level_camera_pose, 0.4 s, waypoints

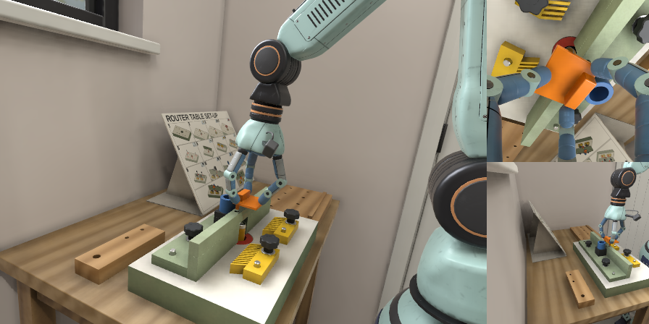R 34 195 548, -8 100 2, -91 -8 40, 50, tips 0 -27 145, 32 15 147, -33 17 147. Base. Camera 312, 2 23 97, 99 -10 0
R508549387492600502409492540050t500500500i500500500m500500500 B500500500

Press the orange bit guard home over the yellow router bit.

R508550387492600502409492540035t500510496i479492492m522489492
